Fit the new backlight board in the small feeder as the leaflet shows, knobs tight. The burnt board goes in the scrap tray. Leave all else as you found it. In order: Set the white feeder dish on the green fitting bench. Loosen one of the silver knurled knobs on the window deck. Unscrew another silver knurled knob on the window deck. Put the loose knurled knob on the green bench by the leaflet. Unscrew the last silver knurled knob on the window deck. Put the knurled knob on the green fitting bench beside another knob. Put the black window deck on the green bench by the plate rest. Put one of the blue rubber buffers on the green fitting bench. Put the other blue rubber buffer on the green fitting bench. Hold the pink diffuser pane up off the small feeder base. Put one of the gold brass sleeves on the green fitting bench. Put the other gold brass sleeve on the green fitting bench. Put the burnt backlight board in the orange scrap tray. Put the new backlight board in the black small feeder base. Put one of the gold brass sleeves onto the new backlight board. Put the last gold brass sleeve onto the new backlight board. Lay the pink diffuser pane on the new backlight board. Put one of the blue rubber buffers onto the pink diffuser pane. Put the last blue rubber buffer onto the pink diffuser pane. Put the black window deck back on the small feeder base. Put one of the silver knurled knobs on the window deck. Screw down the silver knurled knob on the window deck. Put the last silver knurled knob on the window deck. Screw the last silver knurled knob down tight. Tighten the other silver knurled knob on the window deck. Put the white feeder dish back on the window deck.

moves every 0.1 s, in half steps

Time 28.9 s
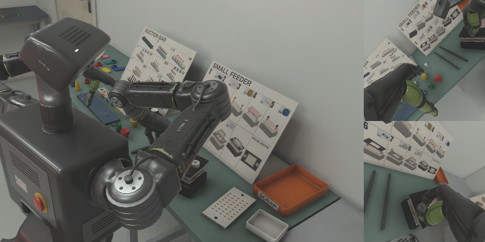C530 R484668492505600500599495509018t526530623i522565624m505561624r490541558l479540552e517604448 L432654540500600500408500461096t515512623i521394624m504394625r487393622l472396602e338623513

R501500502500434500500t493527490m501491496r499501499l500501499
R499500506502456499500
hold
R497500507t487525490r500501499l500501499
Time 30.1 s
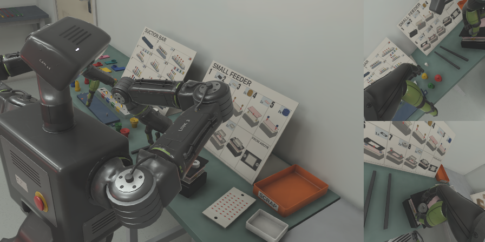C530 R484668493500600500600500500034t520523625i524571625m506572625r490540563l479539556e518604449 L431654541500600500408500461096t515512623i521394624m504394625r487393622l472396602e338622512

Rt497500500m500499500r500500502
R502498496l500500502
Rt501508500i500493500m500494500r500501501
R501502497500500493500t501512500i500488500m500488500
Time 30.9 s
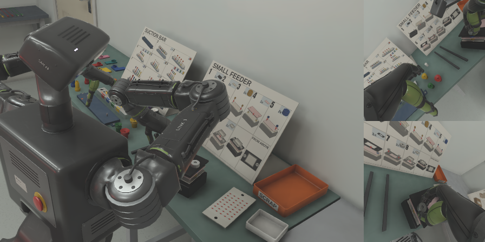C530 R484668492504600500600496498019t515531623i524566625m506564624r490540564l479539557e516604449 L431654540501600500408500461096t515512623i521394624m504394625r487393622l472396602e338622512

R507506496499498498500t505542478i497475490m500480490r500500497
R507506496499498498500l501500498
R508506497499490498500r500500497l500500498
R506506499501458497500t504542477i493478491l500500498
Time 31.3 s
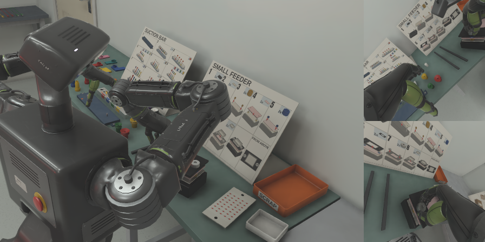C530 R484668492504600500600496502018t517531624i528564625m508564624r490540561l479539555e517604449 L432654540500600500408500461096t515512623i521394624m504394625r487393622l472396602e338622513

R506508499501426497500e544508473
R507506500501408497500t501541479m497482492r500501498l500501498e560516460
R506506501500404500500
R504506502500404500500t494540479i497475490m499486493r500501498
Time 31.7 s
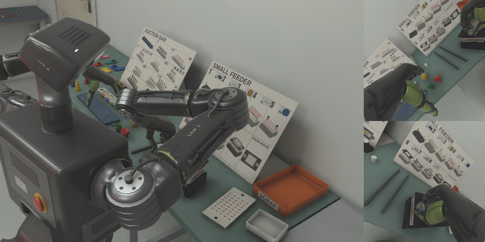C530 R485668492504600503586495551016t526532623i523566625m505560623r490540558l479540553e528605440 L432654540501600500408501461096t515512623i521394624m504394625r487393622l472396602e338622512

R502506503502410499500t490539480r499501498l500501499e562502436
R499504503502440499500t485536481m501491495
R497504502502474499500t480531485i500479492m502496497r500501499l500501499
Rt479530485i500477491r500502499
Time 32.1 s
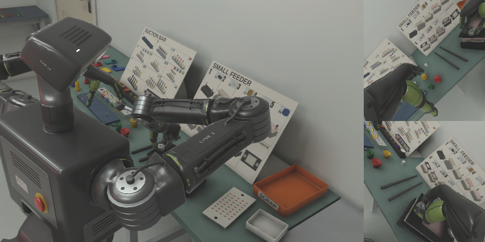C530 R485668492503600505551495586012t531535622i521566625m504556622r490541556l478541551e537605431 L432654540500600500408500461096t515512623i521394624m504394625r487393622l472396602e338622512

Rt479530485
R499504503498500501500t490525490i499483494m501493497
R506502501494512501500t508510498i498496499m499492498r500499500
R508496497491532505500t516502500i498504501m499494498
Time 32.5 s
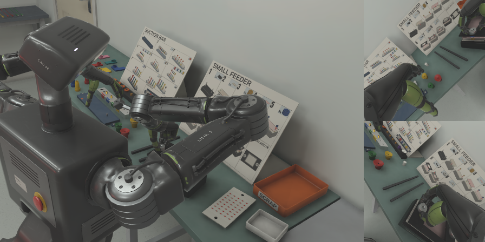C530 R484668492502600503553496585019t513530624i524564625m506565625r490543556l478542551e536605432 L431654540501600500408500461096t515512623i521394624m504394625r487393622l472396602e338622512

R506498499494566506500t515500499i498506500m499497498e457494545
R500498500498598504500t509499499i498506500m499501499e432490565
R498498501500616500500t500493500i500510500m500509501r500499502l500498504e418488569
R499498498499620498500t492491501i501507501m501510502r500499506l500499503
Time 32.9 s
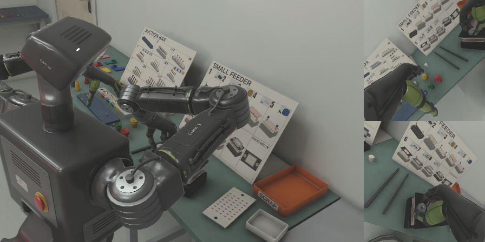C530 R485668492499600500589501546024t528528623i522571625m504564623r490542556l478542551e524603443 L432654540500600500408500461096t515512623i521394624m504394625r487393622l472396602e338622512

R501498497499618498500t490494501i502501500m501507501r500499505l501498506
R501498497498608501500t492498500i501497500m501502501l501499504e449520539
R502498496500568500500i500496500r500501504l500500503
R500498496499526498500t498500500i500498500m501500500l500500502
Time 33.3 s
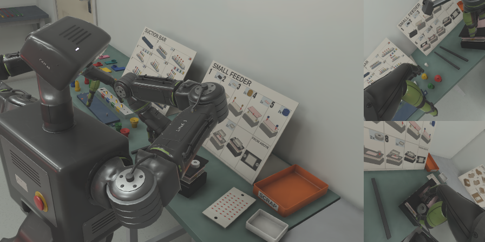C530 R485667493500600500594500465036t517521624i524573625m506572625r490541562l479539557e515606451 L432654540500600500408500461096t515512623i521394624m504394625r487393622l472396602e338622512

R500498496t499500500r500500502
Rt499500500r500500502
Rt499505500i500494500m500494500r500499502l501500501
R497502499500498496500t499502500i500498500m500499500e484490505
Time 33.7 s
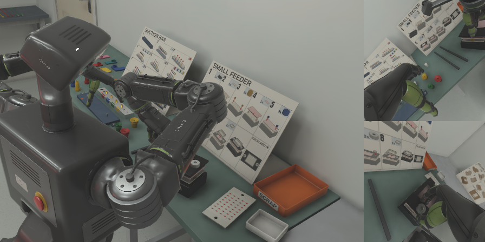C530 R485668492501600499593499463031t515523624i524569625m506569625r490541566l479539559e514607451 L432654540500600500408500461096t515512623i521394624m504394625r487393622l472396602e338622512

R496504500496498490500t500512498i499494499m500495499r500500499l500500499e473486510
R494504499497498492500t500504500i500495500m500495500r499500500l500500501
Rt500498500i500495500m500496500l500500501
R501502497500498500500i500501500m500496501r500500501
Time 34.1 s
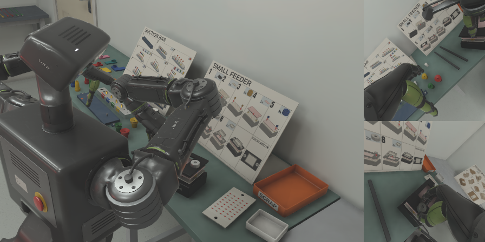C530 R484668492506600498593494464025t515526624i524566626m506565625r490540566l479539560e511605452 L432654540500600500408500461096t515512623i521394624m504394625r487393622l472396602e338622512

Rt500505499i500497499m500498499
R501502497501496502500t501518496i499492498m499493497r500500497l500500498
R499502498501492502500t503528491i498486496m499489495r500500497l501500497
R501500497501470502500t503529489i498485495m499488494r500500497
